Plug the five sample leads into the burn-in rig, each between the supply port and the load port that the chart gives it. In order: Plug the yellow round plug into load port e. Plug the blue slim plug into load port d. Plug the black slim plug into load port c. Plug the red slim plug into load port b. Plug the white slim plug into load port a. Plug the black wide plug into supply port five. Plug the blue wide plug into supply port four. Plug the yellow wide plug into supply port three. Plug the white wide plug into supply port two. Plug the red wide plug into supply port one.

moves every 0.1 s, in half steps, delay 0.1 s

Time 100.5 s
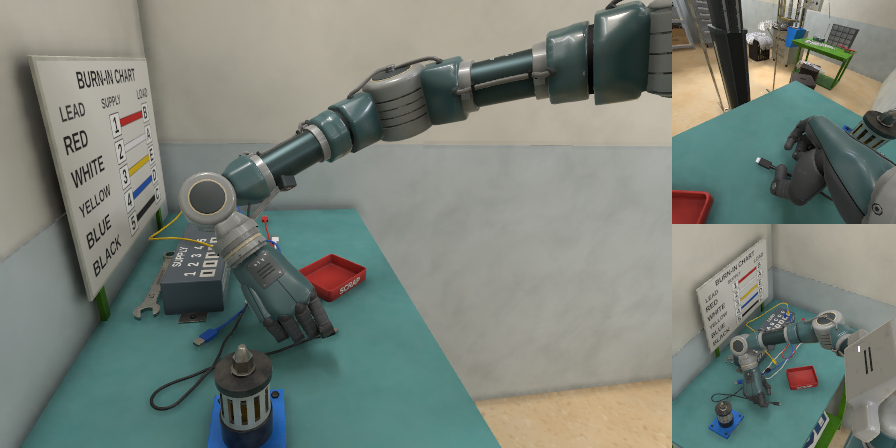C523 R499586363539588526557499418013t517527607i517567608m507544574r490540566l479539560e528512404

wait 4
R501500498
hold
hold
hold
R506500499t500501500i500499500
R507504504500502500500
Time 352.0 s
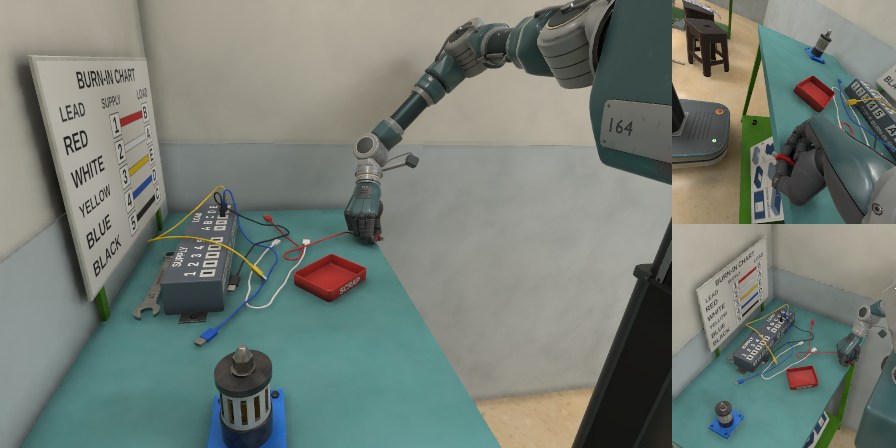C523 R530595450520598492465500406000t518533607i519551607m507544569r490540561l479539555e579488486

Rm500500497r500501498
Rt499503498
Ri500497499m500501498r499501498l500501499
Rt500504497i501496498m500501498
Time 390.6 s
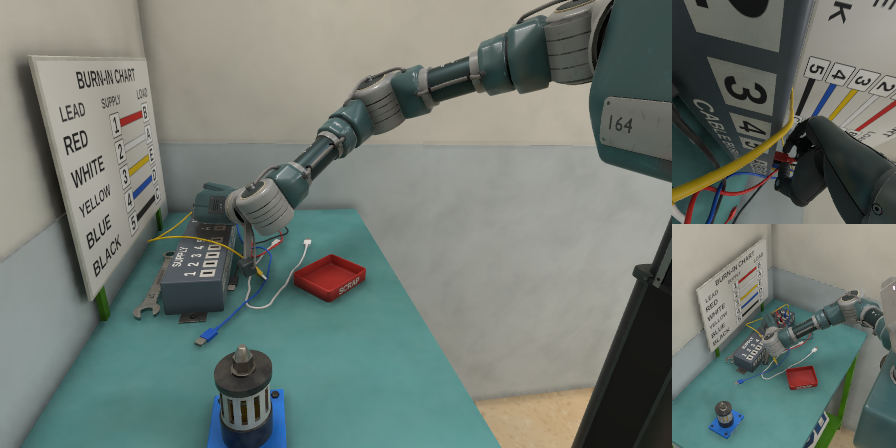C523 R447574436492542591401488497008t514531606i518562609m507545564r490543556l478541551e525516446

R515470448t502500500i500501500m500500506r500499503l501499504e486492483
R514468465493502499500i500499500m500500505r500497504l500500503
R511468491483504499500t501500500r500498503l500500502
R514472512474506499500i500499500r500499503
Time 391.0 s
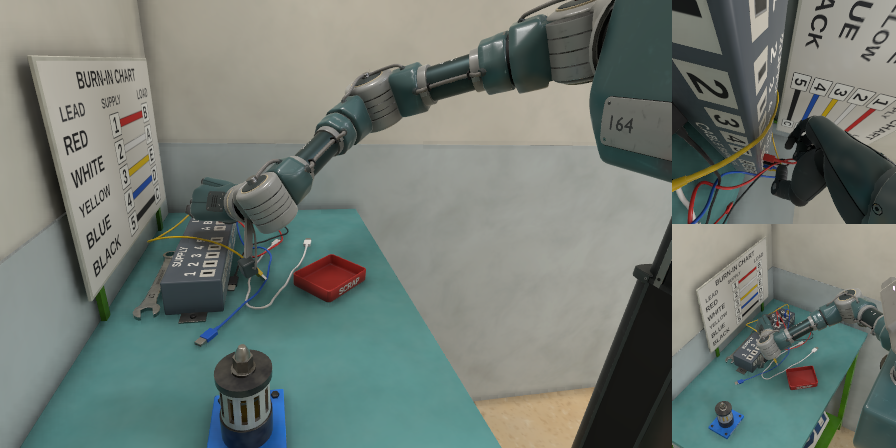C523 R449568426493545589401489498013t517527606i517567608m507543573r490540563l478540557e524513445

R519476518469508497500
R523482519466508497500r500501502l501500501
R525486521464508499500
R528492523465508502500
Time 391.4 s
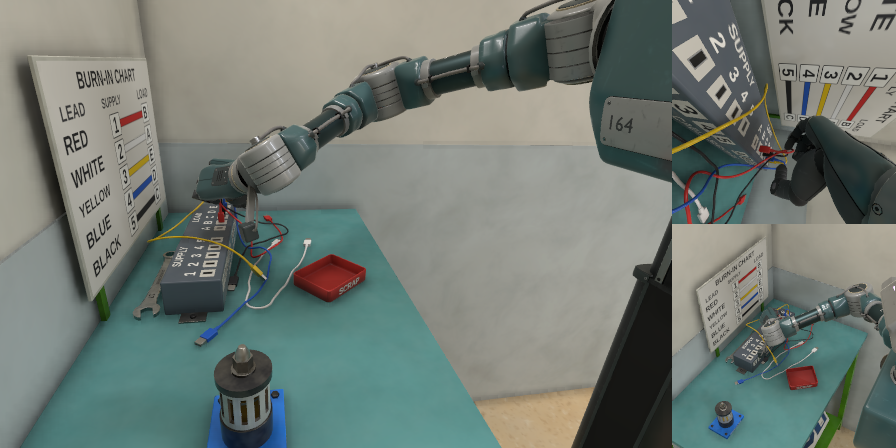C523 R453565430497562579401490504013t517527606i517567608m507543574r490540565l478540558e528511452

R529496524465508502500l500499501
R531498526466508500500
R531498526465510502500
R531498526465510502500e545478543
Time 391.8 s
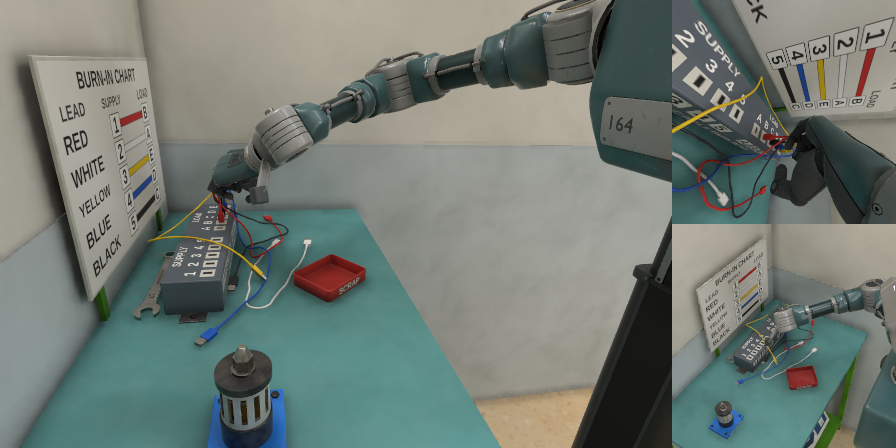C523 R458565434501580561401492512013t517527606i517567608m507543574r490540566l479539560e536508463

R531498526465510502500e548474543
R529496524465508505500
R529498524465508505500
R529500524465510505500
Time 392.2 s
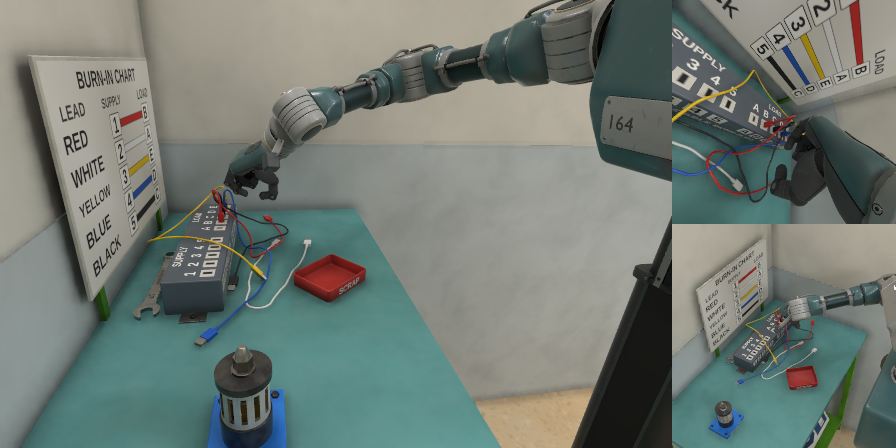C523 R465565439503594535402495521013t517527606i517567608m507543574r490540566l479539560e549502474

R529500524465510507500
R528508523465510507500
R528516523465510507500
R525532521467510509500
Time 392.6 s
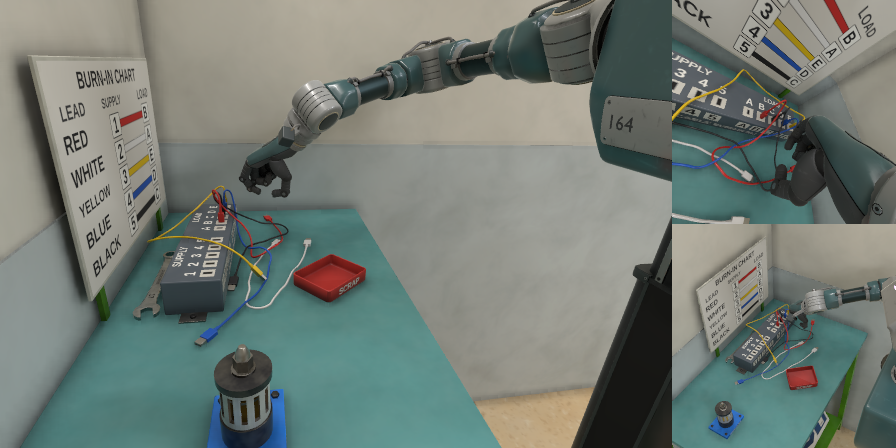C523 R471567444500599510405497530013t517527606i517567608m507543574r490540566l479539560e561497480

R523544519468510510500
R517558514471510507500
R514564509476508506500
R507560501486504504500
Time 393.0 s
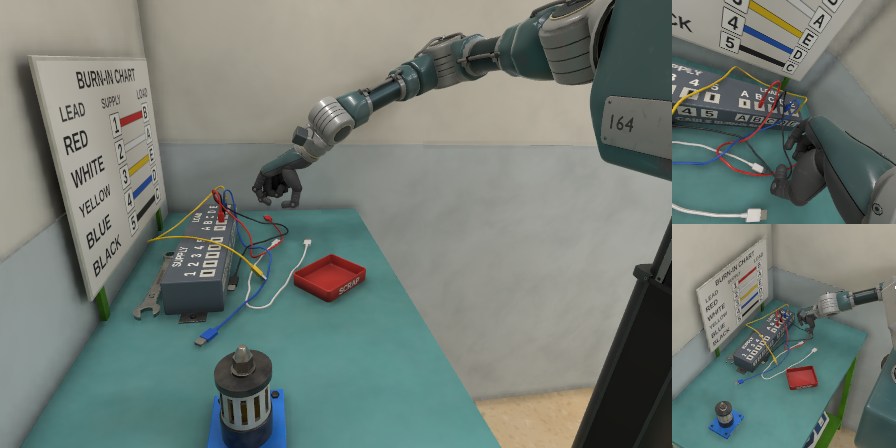C523 R474576447495599490407499536013t517527606i517567608m507543574r490540566l479539560e566496482

R504548498
R501524498
hold
R503498500
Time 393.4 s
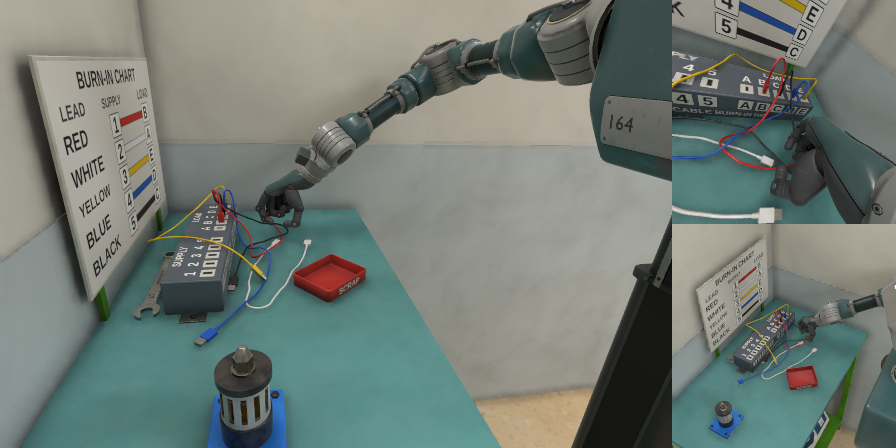C523 R475586447494598484407500538013t517527606i517567608m507543574r490540566l479539560e565499481

hold
R501500496t500502500i500497500
R497502487t500505500i500495500
R495504478
